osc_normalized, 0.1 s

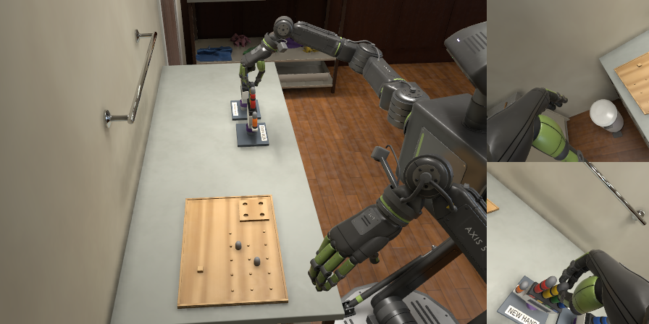R 349 -681 236, 1 -2 -100, 98 -19 1, 8, tips 15 34 124, 24 58 126, 7 56 125, -10 43 56, -22 42 51. L 455 223 336, 0 0 -100, -100 0 0, 96, tips 15 12 123, 21 -106 124, 4 -106 125, -13 -107 122, -28 -104 102. Base. Camera 758 646 949, -21 -76 -61, -96 28 -1

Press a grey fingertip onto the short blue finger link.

[0.001, 0.000, 0.003, 0.000, 0.000, 0.000, 1.00, -0.006, -0.037, 0.017, 0.003, 0.018, 0.007, 0.001, 0.016, 0.008, 0.000, 0.000, 0.000, 0.000, 0.000, 0.000, 0.002, -0.001, -0.001, 0.000, 0.000, 0.000, -1.00, 0.000, 0.000, 0.000, 0.000, 0.000, 0.000, 0.000, 0.000, 0.000, 0.000, 0.000, 0.000, 0.000, 0.000, 0.000, 0.000, 0.000, 0.000]
